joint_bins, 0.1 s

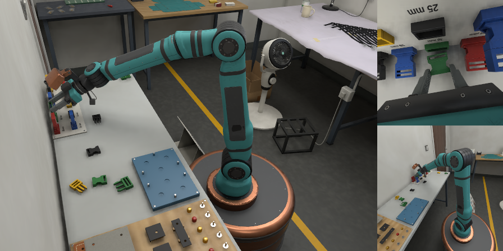R joints 56 6 109 74 26 -93, 580 -606 925, 77 -40 -49, 41 91 -9, 46. Base. Camera 1007 482 1632, -61 -51 -60, -66 75 4

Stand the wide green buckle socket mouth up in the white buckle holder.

128 128 128 128 128 128 84 128 128 128
